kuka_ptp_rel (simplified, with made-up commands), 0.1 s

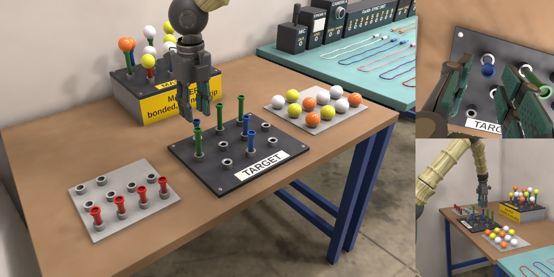R joints 138 9 28 100 -33 -49 56, 749 -56 115, 0 1 -100, -30 -96 -1, 39. Torso joints 508. Camera 257 476 514, 54 -63 -56, -78 -63 -4

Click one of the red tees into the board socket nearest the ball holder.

PTP_REL {A1 0.32, A2 -1.36, A3 1.04, A4 0.02, A5 0.70, A6 -0.13, A7 1.23}
